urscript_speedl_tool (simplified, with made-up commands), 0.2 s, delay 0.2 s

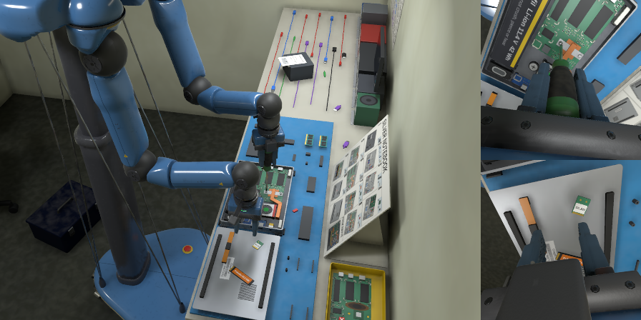R 5 1149 963, 0 100 0, 98 0 -20, 44. L 76 1088 1197, 0 100 0, 98 0 20, 30. Base. Camera 1259, -1 67 74, 100 1 0

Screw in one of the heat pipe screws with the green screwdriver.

right: speedl(in_tool([0.000, 0.000, 0.000, 0.00, 0.00, 0.00]), a=5)
right: rq_move(134)
left: speedl(in_tool([0.001, 0.002, -0.001, 0.00, 0.01, -2.24]), a=5)
left: rq_move(201)
set_base([0.000, 0.000, 0.00])
